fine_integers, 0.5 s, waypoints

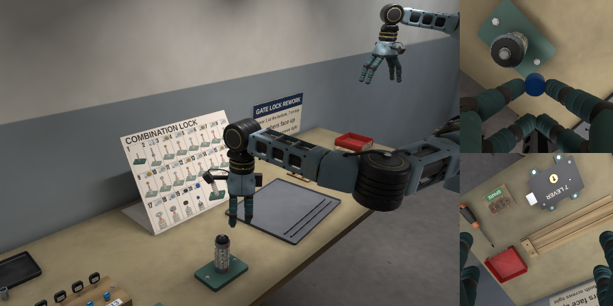R 471 -197 379, 0 0 -100, 44 90 0, 112, tips 19 -66 131, 19 66 131, -19 66 131, -19 -66 131. L 413 571 143, 0 -1 -100, 72 -69 0, 15, tips 18 14 131, 19 -17 131, -19 -7 128, -19 7 128. Base. Camera -143 1153 660, 66 -64 -39, -69 -72 2
47089,-19747,37888,-7175,-30570,44,11170,1856,-6586,13115,1857,6571,13121,-1857,6571,13121,-1857,-6571,13121,41348,57057,14272,28874,12272,-68,1487,1838,1401,13074,1857,-1706,13083,-1857,-670,12813,-1857,681,12808,0,0,0

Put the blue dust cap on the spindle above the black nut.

47099,-19775,37879,-7175,-30567,37,11170,1856,-6583,13116,1857,6567,13122,-1857,6567,13122,-1857,-6567,13122,39851,60264,14167,28529,13243,-22,45,1838,576,12752,1857,-320,12584,-1857,-270,12613,-1857,279,12609,0,4,0
